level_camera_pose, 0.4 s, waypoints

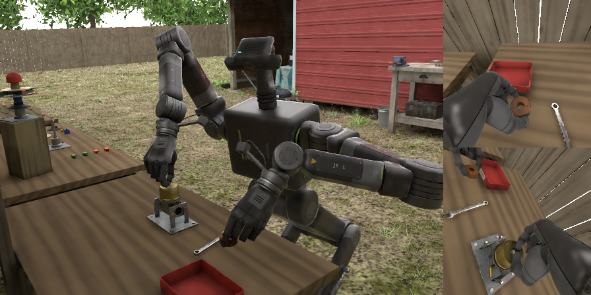R -167 407 1037, 0 100 0, -25 0 -97, 0, tips 16 36 106, 19 56 108, 7 45 63, -10 43 56, -22 42 50. L -1 449 811, -43 88 20, 41 0 91, 24, tips 15 -18 124, 15 -69 125, 7 -45 63, -10 -43 56, -22 -42 51. Base. Camera 1378, -1 28 96, 100 4 0
R458602509500600500475500403000t500500500i500500500m500500500r500500500l500500500 L500612453457588520541500591024t500500500i500500500m500500500r500500500l500500500 B500500500

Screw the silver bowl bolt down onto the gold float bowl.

R459602510500600500418500443000t502514492i503485490r499500501 L500612453457588520541500591008t501488498i501511497
